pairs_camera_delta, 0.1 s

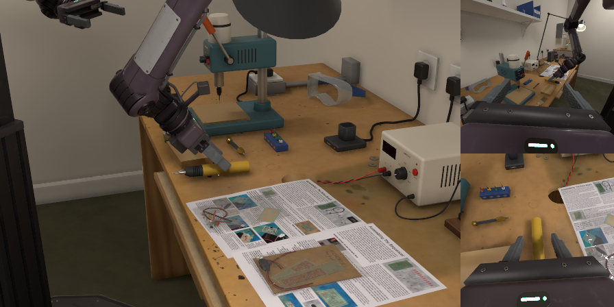R -22 11 1347, 66 60 46, 28 37 -89, 58. L -331 -357 1631, 78 30 -56, -63 41 -66, 110. Camera 580, -2 -92 -39

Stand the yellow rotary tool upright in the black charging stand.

R: position x=+0 y=+14 z=+6 rotation rx=+0.1 ry=+0.0 rz=+0.0 grip=-8 | L: position x=+0 y=+0 z=+0 rotation rx=+0.0 ry=+0.0 rz=+0.0
